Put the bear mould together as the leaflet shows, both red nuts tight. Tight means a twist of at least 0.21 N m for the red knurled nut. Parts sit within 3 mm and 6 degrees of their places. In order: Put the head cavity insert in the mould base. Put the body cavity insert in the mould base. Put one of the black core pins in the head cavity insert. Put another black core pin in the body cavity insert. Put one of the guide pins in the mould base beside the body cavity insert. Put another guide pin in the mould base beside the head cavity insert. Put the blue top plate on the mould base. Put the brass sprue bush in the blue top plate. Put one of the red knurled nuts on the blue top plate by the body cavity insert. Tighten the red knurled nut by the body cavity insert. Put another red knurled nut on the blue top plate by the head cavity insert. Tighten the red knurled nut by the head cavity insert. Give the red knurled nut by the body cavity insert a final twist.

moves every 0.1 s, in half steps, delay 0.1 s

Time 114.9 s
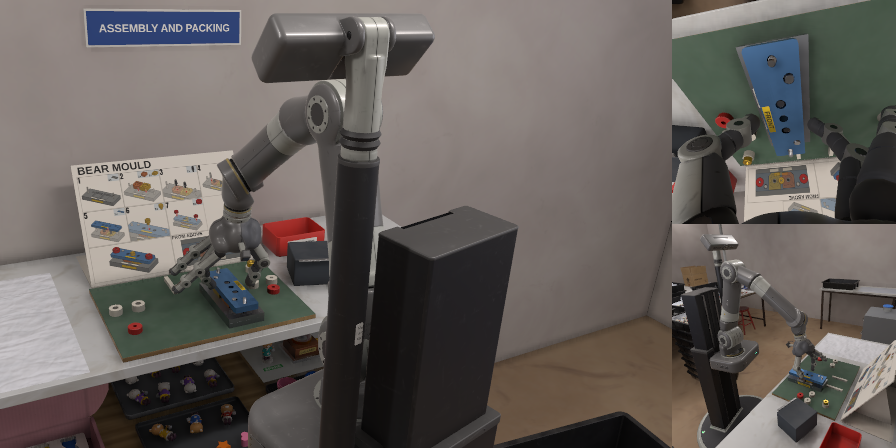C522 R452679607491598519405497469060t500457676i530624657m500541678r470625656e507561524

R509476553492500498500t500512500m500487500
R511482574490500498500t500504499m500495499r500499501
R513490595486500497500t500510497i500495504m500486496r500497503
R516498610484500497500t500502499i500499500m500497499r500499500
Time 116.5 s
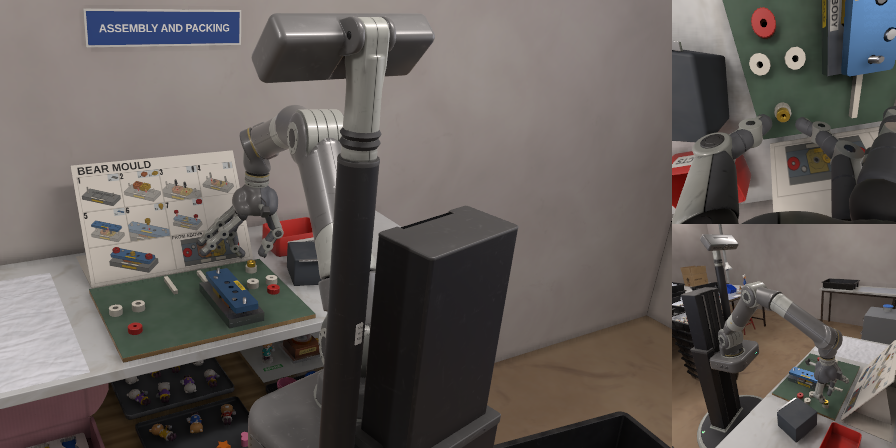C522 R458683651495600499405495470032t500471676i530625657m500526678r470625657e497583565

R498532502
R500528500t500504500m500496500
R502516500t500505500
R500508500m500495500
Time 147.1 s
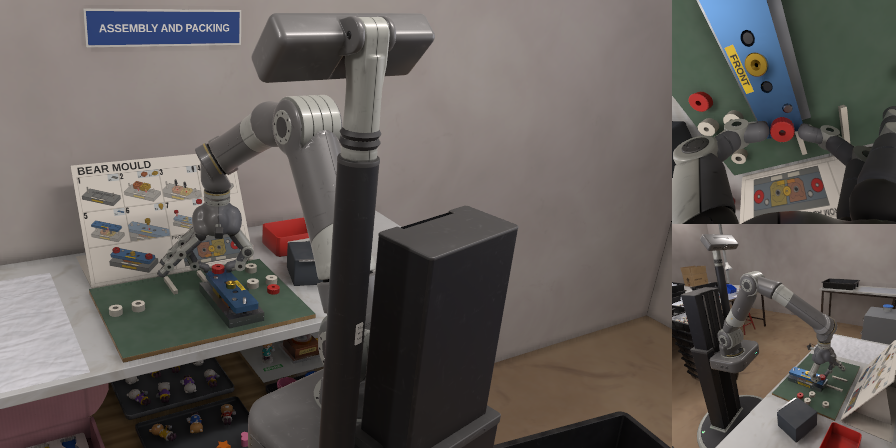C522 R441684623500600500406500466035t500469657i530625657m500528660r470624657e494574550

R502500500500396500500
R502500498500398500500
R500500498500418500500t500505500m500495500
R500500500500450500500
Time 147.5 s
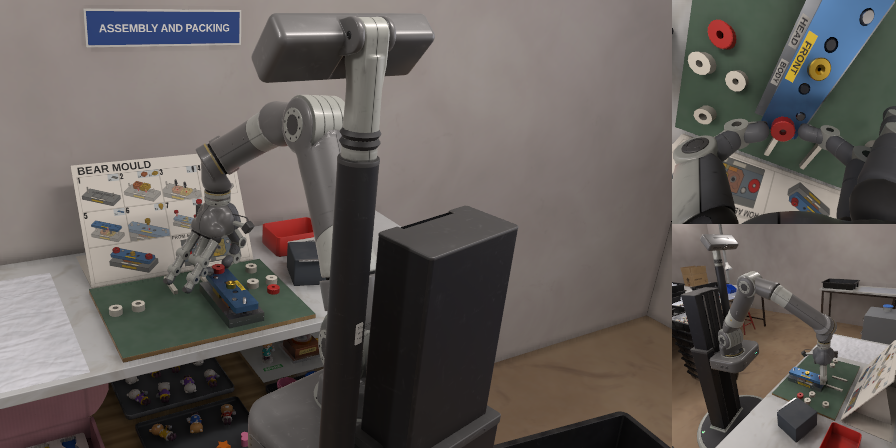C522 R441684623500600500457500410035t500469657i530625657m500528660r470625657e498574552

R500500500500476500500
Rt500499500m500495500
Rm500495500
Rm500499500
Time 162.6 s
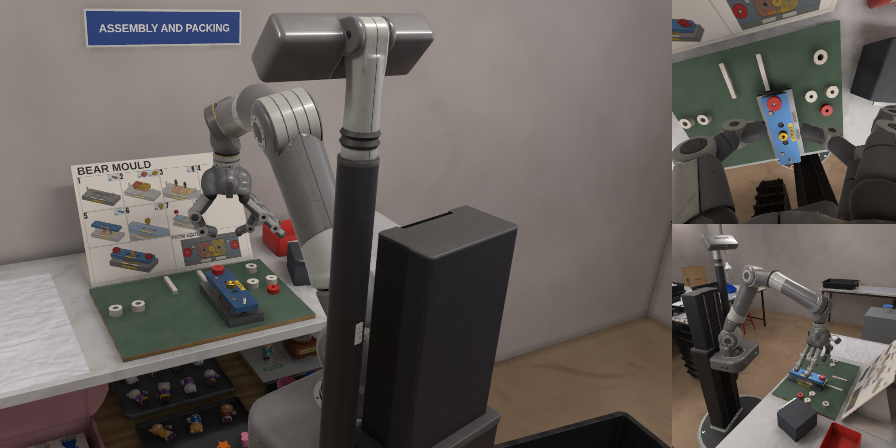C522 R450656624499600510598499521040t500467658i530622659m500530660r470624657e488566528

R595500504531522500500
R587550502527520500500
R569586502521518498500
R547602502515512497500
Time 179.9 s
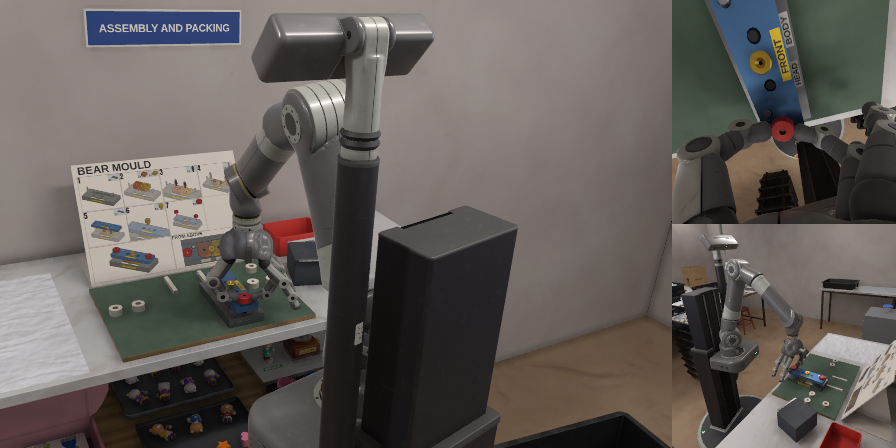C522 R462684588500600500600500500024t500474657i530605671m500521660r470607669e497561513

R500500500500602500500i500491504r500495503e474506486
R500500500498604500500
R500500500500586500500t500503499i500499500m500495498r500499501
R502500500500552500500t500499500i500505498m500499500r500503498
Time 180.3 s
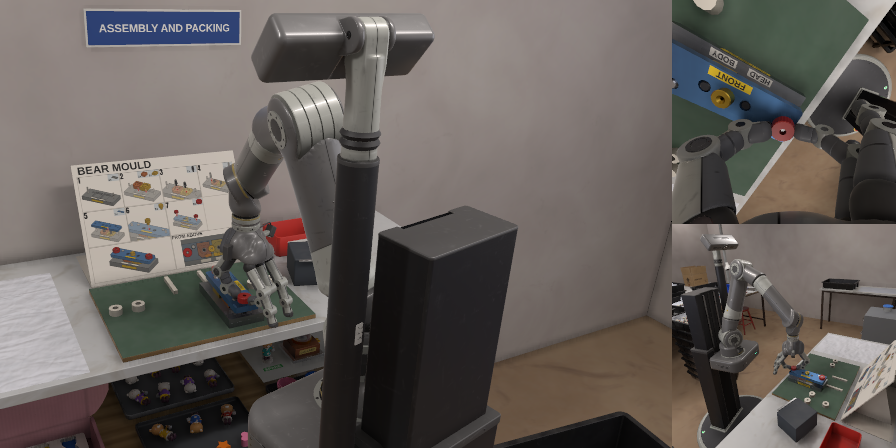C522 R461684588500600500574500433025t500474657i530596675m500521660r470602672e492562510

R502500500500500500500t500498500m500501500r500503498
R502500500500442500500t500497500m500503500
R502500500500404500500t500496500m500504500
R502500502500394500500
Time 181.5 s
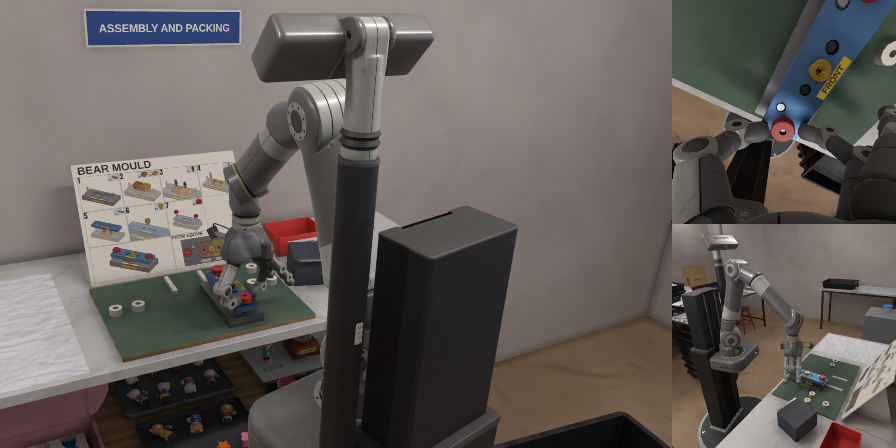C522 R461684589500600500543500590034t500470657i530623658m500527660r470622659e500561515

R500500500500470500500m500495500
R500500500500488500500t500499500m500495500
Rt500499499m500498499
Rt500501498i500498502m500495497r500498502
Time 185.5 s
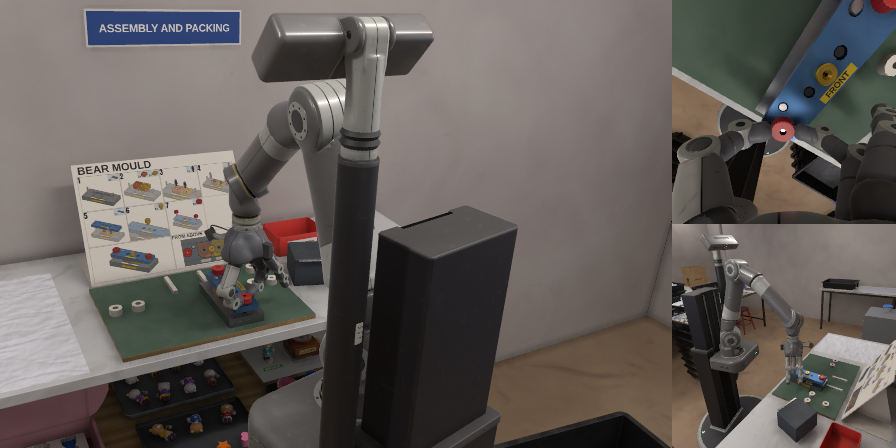C522 R462684589500600500564500576025t500474657i530613667m500522660r470612667e500561516

R500500498500602500500i500492505r500492505
R500500498500602500500i500492505r500492505
R500500500500600500500i500492505r500492505
R500500500500600500500i500492504r500493504
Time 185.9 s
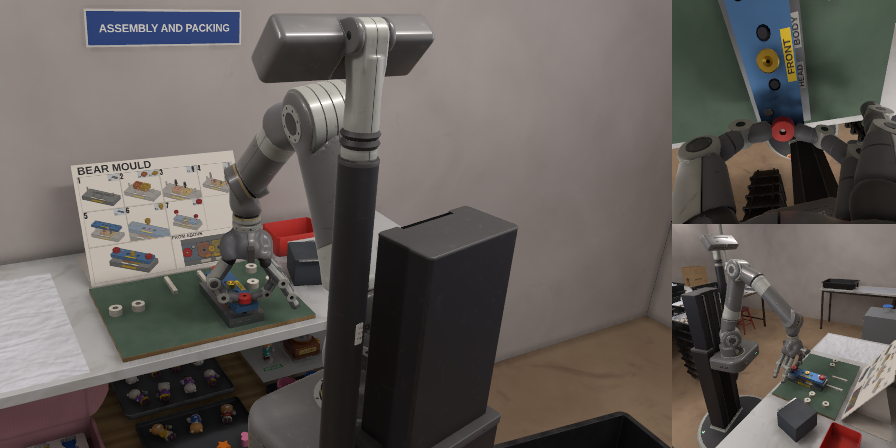C522 R462684588500600500600500509024t500474657i530604672m500521660r470603673e497561514

R500498498500600500500
R500498498500602498500e479504485
R500500500500598498500t500504498i500499501m500493497
R500500500500570500500t500502499i500501500m500498499r500501500
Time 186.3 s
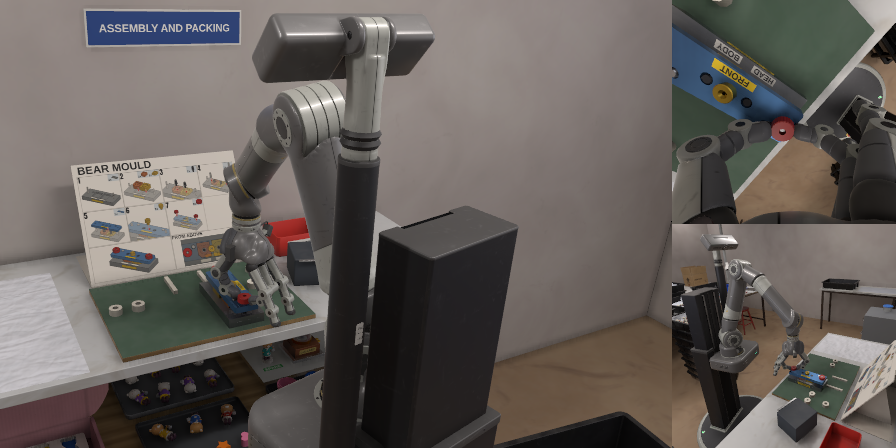C522 R461684588500600500578500437025t500474657i530598675m500521660r470599675e493562511

R502498500500530500500t500499500m500501500
R502500500500470500500t500498500m500502500
R502500500500418500500t500497500m500503500
R502500500500398500500t500496501m500504500
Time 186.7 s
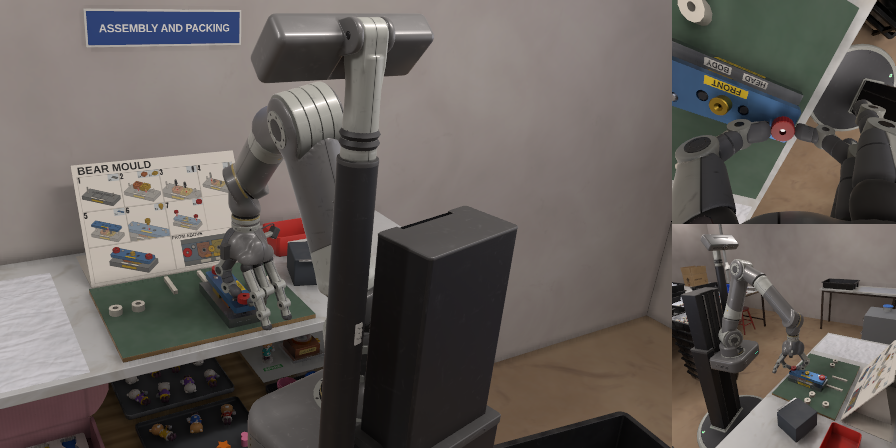C522 R462684588500600500587500450029t500471658i530599675m500523660r470600675e494562512

R500500500500398500500t500496500
R500500500500400500500
R500498502500398500500t500500499i500513492m500502500r500510493
R500498502500398502500t500501500i500516490r500512492
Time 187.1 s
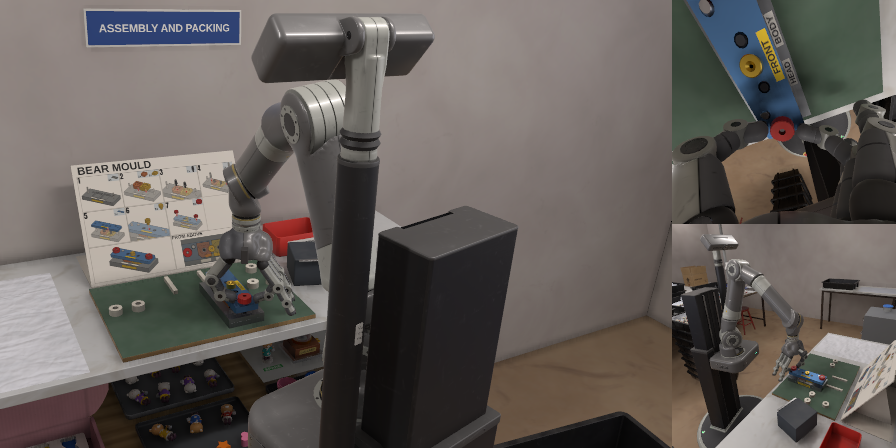C522 R462684588500600500596500526035t500468657i530600674m500527660r470601674e498561514

R500500502500400502500i500516490r500519486
R500500500500400500500i500515489r500516489
R498500500500400500500t500502501i500512490m500499500r500514489
R498500500500422500500t500505500m500495500
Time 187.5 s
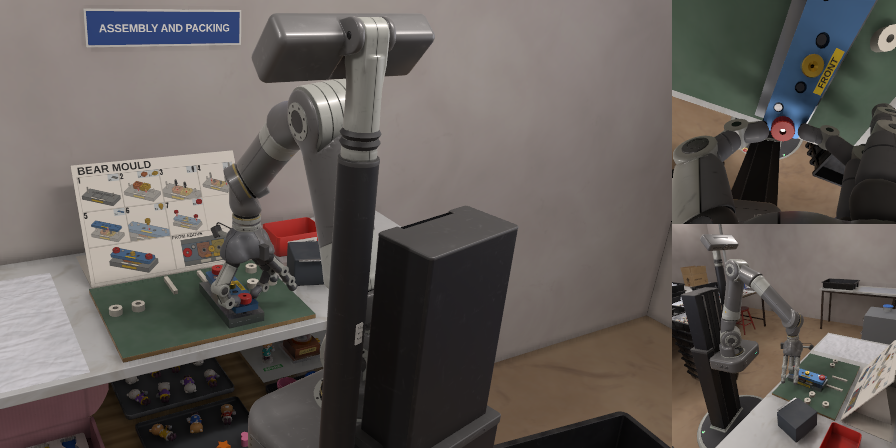C522 R462684588500600500550500586035t500469658i530620661m500528660r470621660e500561516

R500500502500454500500t500505500
R500500500500478500500t500505500m500495500
Rt500501500m500495500
Rt500499500m500497499
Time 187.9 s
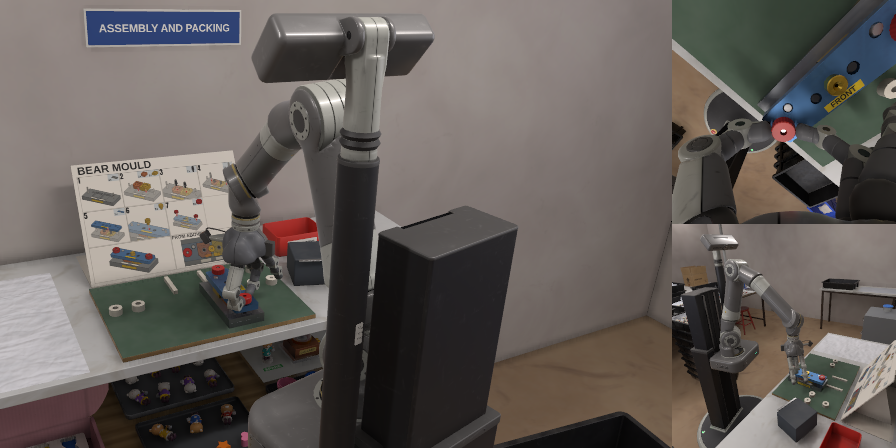C522 R461684589500600500529500596027t500473658i530624657m500524661r470625657e501561516

Rt500501498i500496504m500494497r500495504
Rt500504497i500493506m500491495r500493506
R500500500500526500500t500505497i500493506m500491495r500493506
R502500498500568500500t500506498i500492506m500490496r500492506
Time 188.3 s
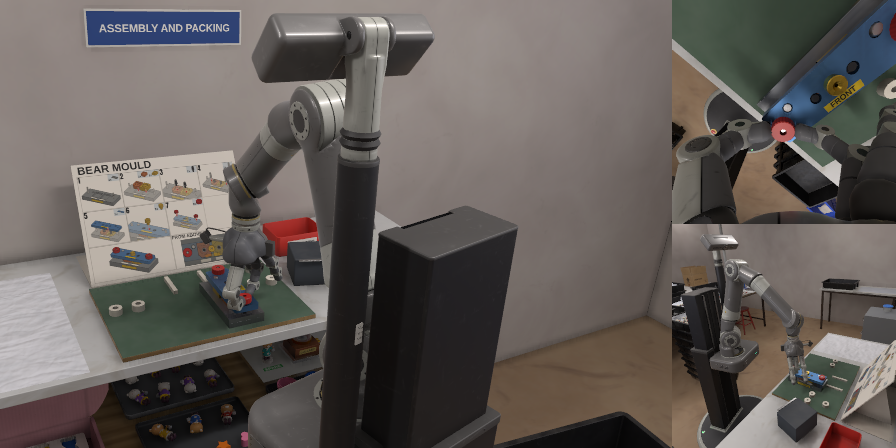C522 R461684589500600500537500593025t500473657i530619662m500522660r470619661e501561516

R502498498500594500500i500492506r500492506e490500492
R500498498500602500500i500492506r500492506
R500500498500602500500i500492505r500492505
R500500498500600500500i500492505r500492505
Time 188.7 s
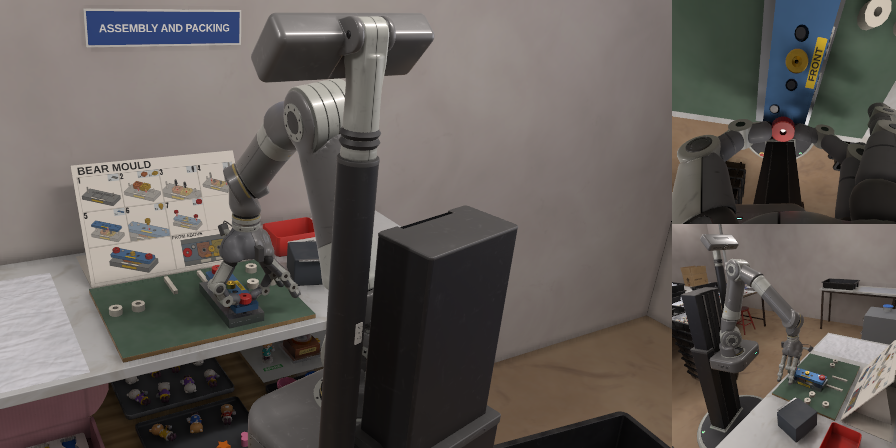C522 R462684589500600500591500542025t500474657i530610668m500522660r470610668e498561514

R500500498500600500500i500492505r500492505
R500498500500600500500i500492505r500492505
R500498500500600500500i500492505r500492504
R500500498500604500500
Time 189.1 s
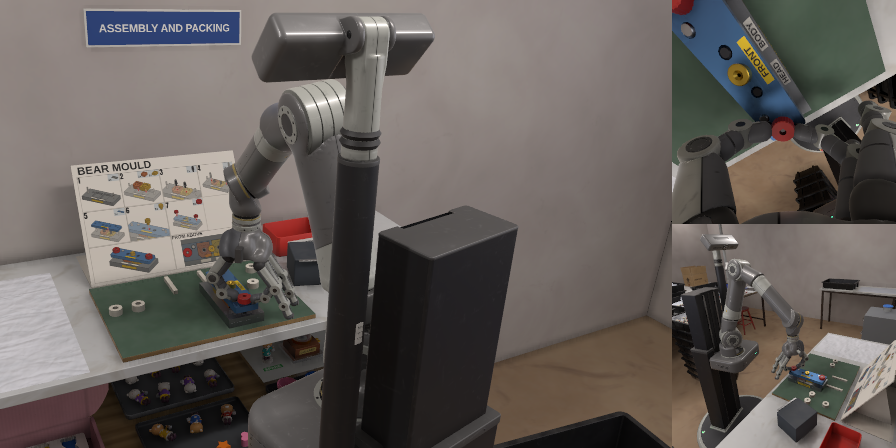C522 R462684588500600500595500468025t500474658i530601674m500522660r470601674e496561513

R500500498500596500500t500504498i500498501m500494497r500498501e477506483
R500500500500562500500t500501500i500503498m500498500r500503499
R500498500500518500500t500499500m500501500r500504498
R502498500500458500500t500497500m500502500
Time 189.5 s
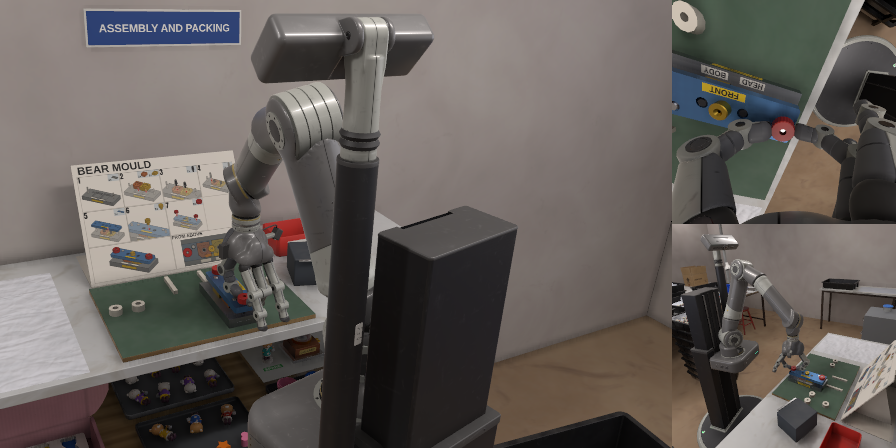C522 R461684588500600500570500428026t500473658i530601674m500522661r470601674e492562511

R502500500500412500500t500496500m500504500r500502499
R502500500500398500500t500496500
R500500500500398500500m500503500
R500500502500400500500t500499500i500506497m500503500r500505497
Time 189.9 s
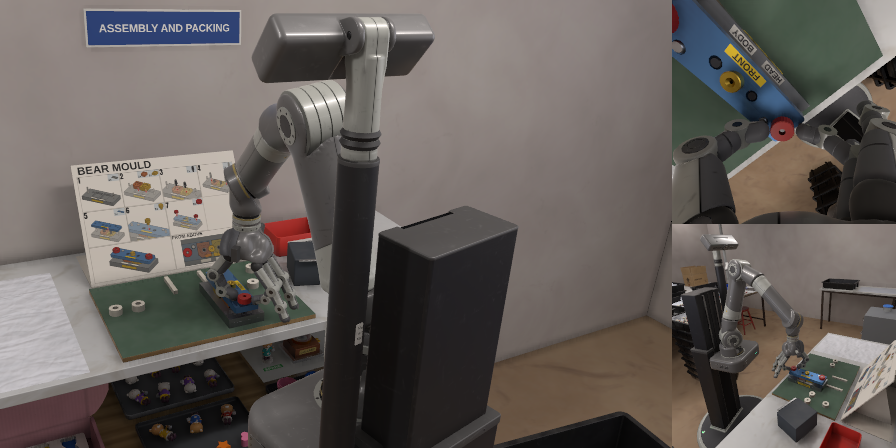C522 R462684588500600500600500501034t500469658i530602673m500526661r470603673e497561513

R500500502500400500500i500514491r500513492
R500500500500400500500t500501500i500516489r500516489
R500500500500400500500i500513491r500514489
R500500502500400500500i500510492r500510492
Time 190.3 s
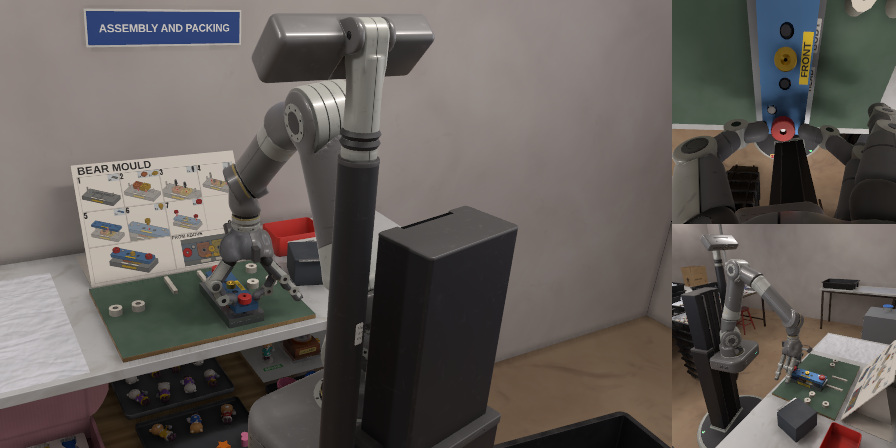C522 R462684589500600500571500571035t500469658i530619662m500528661r470618662e499561515

R500500502500402502500t500503500i500508494m500497499r500508493
R500498500500426502500t500505500m500494499r500505496
R500498500500458500500
R500500500500482500500t500504500m500495500
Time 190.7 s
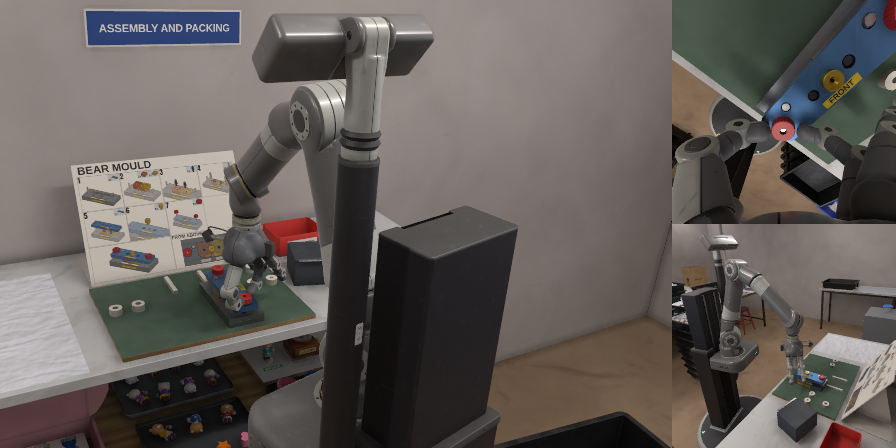C522 R462684589500600500532500595028t500473658i530624658m500524660r470625657e501561516

Rt500499500m500499500
Rt500500499i500499500m500496498r500498502
Rt500503498i500496503m500493496r500493506
R500500500500504500500t500505498i500492506m500491496
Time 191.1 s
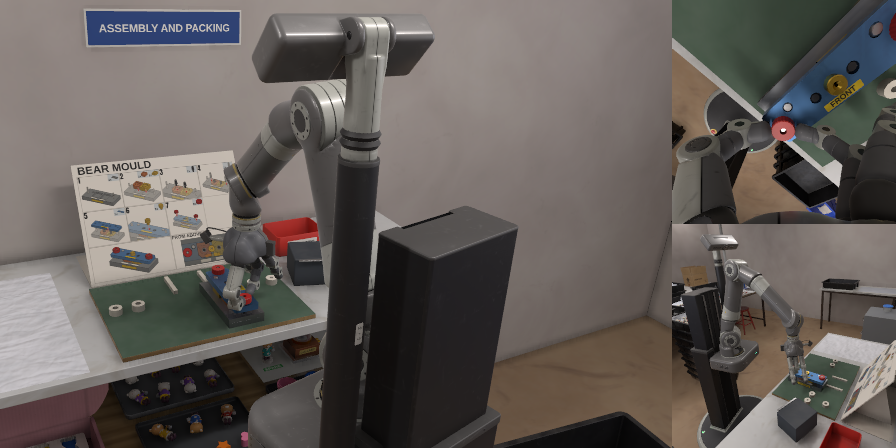C522 R462684589500600500530500595027t500473657i530620661m500523659r470623658e501561516

R500500500500534500500i500492506r500493506
R500500498500574500500t500506498i500495504m500491497r500492506
R500500498500596500500i500498501r500492506e488500491
R500500498500602500500i500499500m500491497r500492506
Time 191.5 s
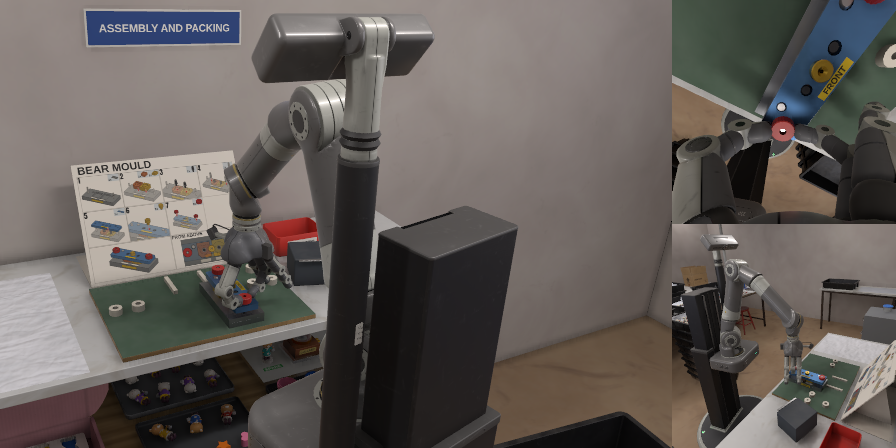C522 R462684589500600500570500571025t500474657i530609670m500522659r470614666e500561515

R500500500500602500500r500492505
R500500500500600500500i500495503r500492505
R500500500500600500500i500493504r500495503
R500500500500600500500i500493504r500495503
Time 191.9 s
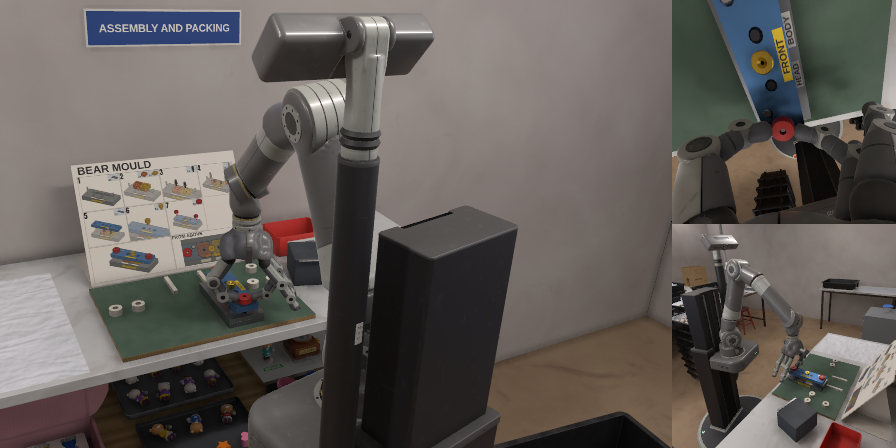C522 R462684588500600500600500502025t500474657i530605672m500522660r470605672e497561514

R500500500500602500500
R500500500500604500500i500496502
R500500500500588500500t500503499i500499500m500495498r500499500
R502500500500556500500t500501500i500501499m500499500r500502499
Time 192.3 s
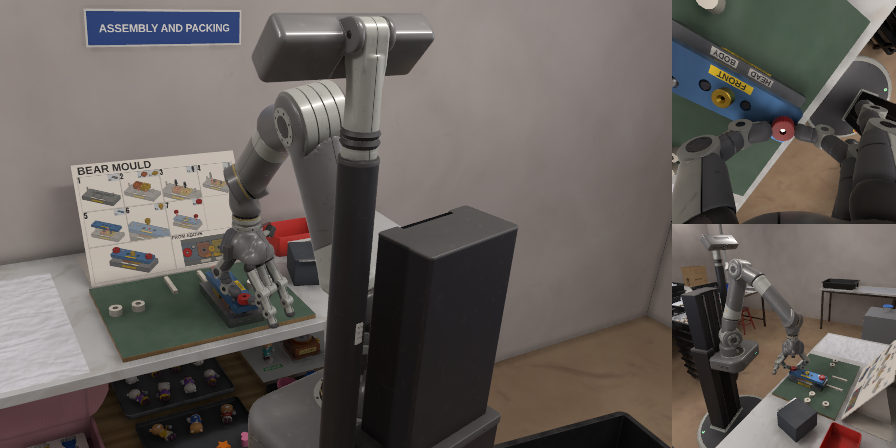C522 R461684588500600500575500434025t500474658i530599675m500522660r470601674e494562511

R502500500500506500500t500499500m500501500
R502500500500446500500t500497500m500503500
R502500500500408500500t500496500i500501500m500504500
R502500500500396500500t500496500
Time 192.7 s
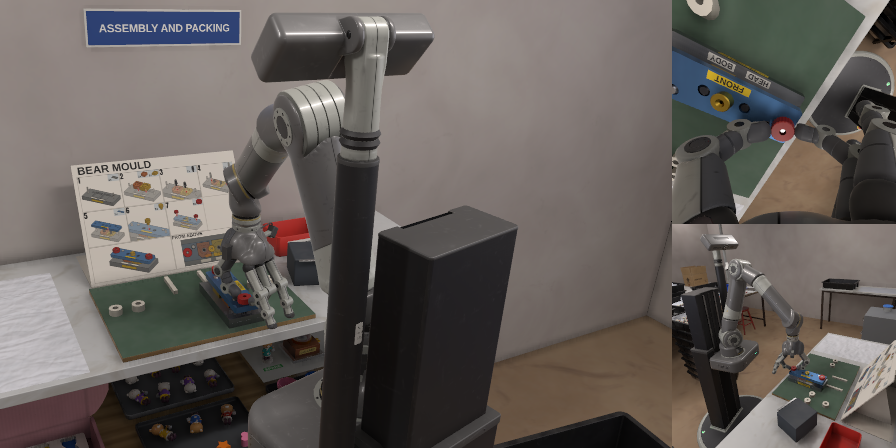C522 R462684588500600500590500457030t500471658i530602673m500524660r470604672e496561513

R500500500500398500500
R498500500500400500500i500503499m500502500r500502498
R500500502500398500500t500501500i500512492r500511492
R500500502500400500500t500501500i500514491r500516489
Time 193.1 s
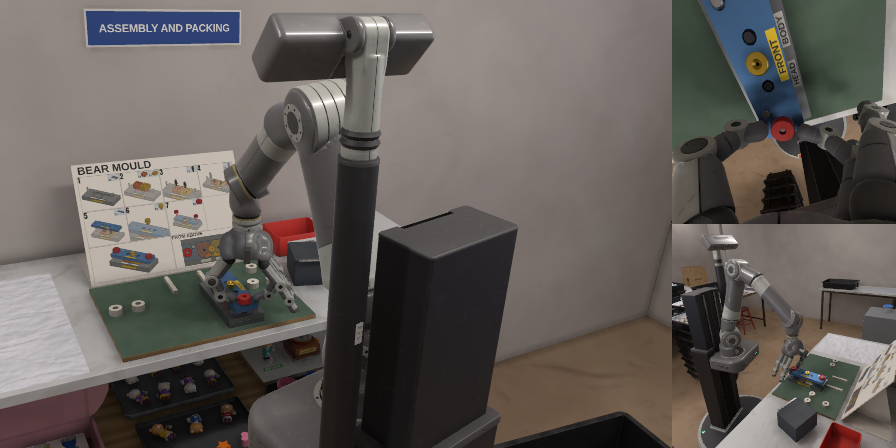C522 R462684589500600500594500534035t500469658i530606672m500527660r470606671e499561515

R500500500500400500500i500511492m500501500r500515489
R500500500500400500500i500512491r500511492
R500500500500406500500t500505500i500509492m500496500r500506495
R500500500500434500500m500495500
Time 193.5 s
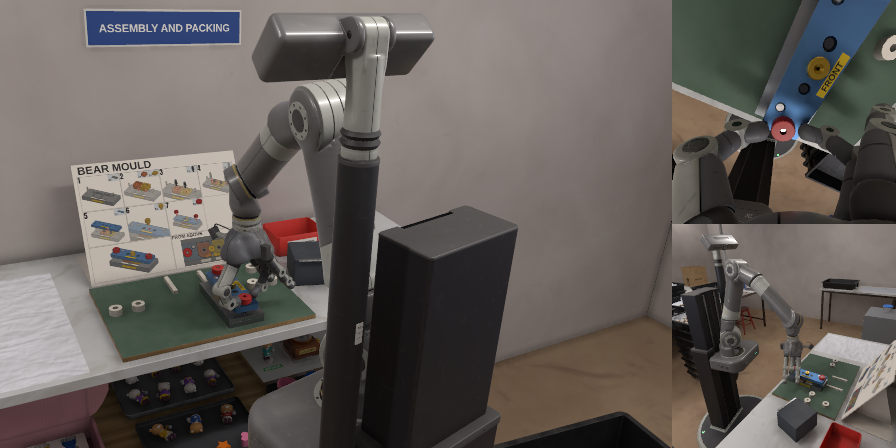C522 R462684589500600500546500589034t500470658i530619662m500527660r470620661e501560516

R500500500500464500500t500505500m500495500
R500500500500484500500t500499500m500495500
Rt500499500m500498499
Rt500501499i500502499m500495498r500498502
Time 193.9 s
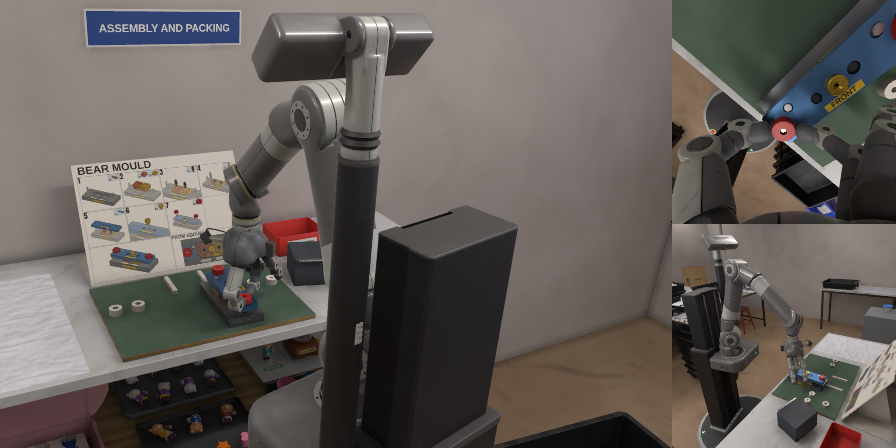C522 R462684589500600500529500596028t500472658i530621660m500523661r470625657e501560516

Rt500505498i500497502m500492496r500494505
R500500500500508500500i500493506m500491496r500492507
R500498500500544500500t500506498i500492506m500490496r500492507
R500498500500582500500t500506498i500492506r500492506e490502492
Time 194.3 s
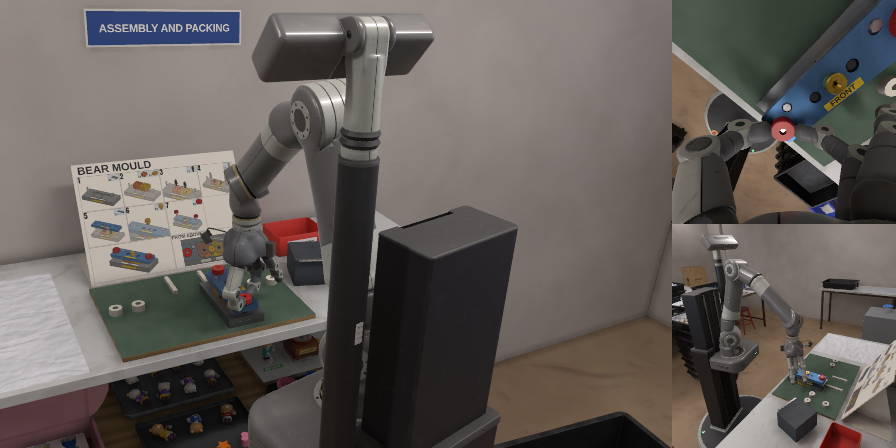C522 R462684589500600500543500590025t500473658i530616664m500522660r470618663e501560516

R500498498500598500500i500492506r500492506
R500498498500600500500t500507497i500492505r500492505
R500498500500602500500i500492505r500492505
R500498500500600500500i500496502
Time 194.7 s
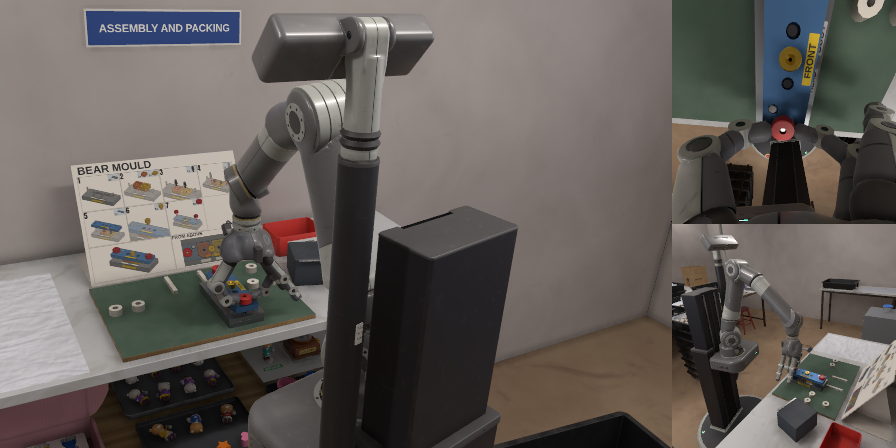C522 R462684588500600500593500535025t500474658i530606671m500522660r470608670e499561514

R500498500500600500500i500495503r500493504
R500498500500600500500
R500500500500602500500i500495503r500495503e482504488
R502498500500604500500i500497501r500496502
